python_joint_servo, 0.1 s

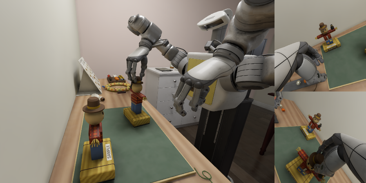R joints 120 57 -88 119 -91 60 -115, 474 -9 1021, 1 0 -100, 88 48 1, 28, tips 15 29 133, 26 74 134, 7 72 134, -11 44 69. L joints 105 106 -81 137 -92 70 -112, 419 282 1002, 2 -12 -99, -99 -14 0, 32, tips 15 -26 134, 26 -75 136, 7 -75 135, -11 -43 71. Torso joints 566. Base. Camera 665 553 1156, -31 -90 -31, -95 31 3
right.servo_j([2.096, 1.001, -1.542, 2.074, -1.586, 1.043, -2.014])
right.gripper.move(0.028)
right.move_thumb(0.015, 0.029, 0.133)
right.move_index(0.026, 0.074, 0.134)
right.move_middle(0.007, 0.072, 0.134)
right.move_ring(-0.011, 0.044, 0.069)
left.servo_j([1.840, 1.844, -1.420, 2.396, -1.598, 1.213, -1.947])
left.gripper.move(0.032)
left.move_thumb(0.015, -0.026, 0.134)
left.move_index(0.026, -0.075, 0.136)
left.move_middle(0.007, -0.075, 0.135)
left.move_ring(-0.011, -0.043, 0.071)
torso.move(0.566)
base.move(0.000, 0.000, 0.000)

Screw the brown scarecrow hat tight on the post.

right.servo_j([2.224, 0.856, -1.630, 2.056, -1.620, 1.268, -1.473])
right.gripper.move(0.013)
right.move_thumb(0.016, 0.038, 0.132)
right.move_index(0.025, 0.071, 0.134)
right.move_middle(0.007, 0.068, 0.133)
right.move_ring(-0.011, 0.044, 0.066)
left.servo_j([1.840, 1.841, -1.420, 2.389, -1.595, 1.214, -1.951])
left.move_thumb(0.014, -0.026, 0.134)
torso.move(0.564)
